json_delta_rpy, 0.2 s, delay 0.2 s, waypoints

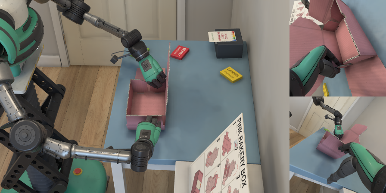R 486 -235 934, 3 48 -88, 5 88 48, 96, tips 15 -12 123, 21 106 124, 4 107 125, -12 107 121, -27 101 104. L 513 82 893, 44 20 -87, -30 95 7, 0, tips 6 -34 124, 18 -42 121, 6 -45 62, -10 -43 56, -22 -41 51. Base. Camera 623 -1271 2080, -9 73 -67, 100 8 -5

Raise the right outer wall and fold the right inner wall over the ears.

{"right": {"position": {"x": -0.9, "y": 11.9, "z": 4.6}, "rotation": {"roll": 0.0, "pitch": 0.0, "yaw": -0.1}, "grip": 0.98, "thumb": {"thumb_x": 0.0, "thumb_y": 4.0, "thumb_z": 1.0}, "index": {"index_x": 0.0, "index_y": -5.0, "index_z": 1.0}, "middle": {"middle_x": 0.0, "middle_y": -5.5, "middle_z": -0.6}, "ring": {"ring_x": 0.0, "ring_y": -5.1, "ring_z": 0.0}, "little": {"little_x": 0.0, "little_y": -5.0, "little_z": 3.0}}, "left": {"position": {"x": -0.4, "y": 0.1, "z": -7.6}, "rotation": {"roll": 0.4, "pitch": 0.8, "yaw": -0.3}, "thumb": {"thumb_x": 11.4, "thumb_y": -32.4, "thumb_z": -13.7}, "index": {"index_x": 4.2, "index_y": 19.0, "index_z": -11.5}, "middle": {"middle_x": 0.0, "middle_y": -0.1, "middle_z": 0.0}, "ring": {"ring_x": -0.1, "ring_y": -0.3, "ring_z": -0.2}, "little": {"little_x": 0.5, "little_y": 0.4, "little_z": 0.5}}, "base": {"forward": -0.4, "left": 0.3, "turn_left": 0.0}}
